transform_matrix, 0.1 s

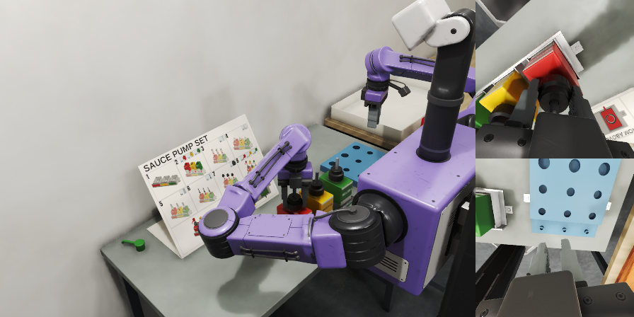R 385 -350 221, 0 0 -100, 26 -97 0, 20. L 386 52 131, 0 0 -100, 72 69 0, 45. Base. Camera -245 817 925, 63 -56 -54, -69 -72 -7
right matrix: 0.966 0.258 0.001 0.385 0.258 -0.966 0.002 -0.350 0.001 -0.001 -1.000 0.221; gripper: 0.020
left matrix: -0.691 0.723 0.000 0.386 0.723 0.691 0.002 0.052 0.001 0.001 -1.000 0.131; gripper: 0.045
base: 0.000 0.000 0.000

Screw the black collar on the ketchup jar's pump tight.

right matrix: 0.966 0.258 0.001 0.385 0.258 -0.966 0.002 -0.350 0.001 -0.002 -1.000 0.220
left matrix: -0.177 0.984 0.001 0.386 0.984 0.177 0.002 0.051 0.002 0.002 -1.000 0.130; gripper: 0.039
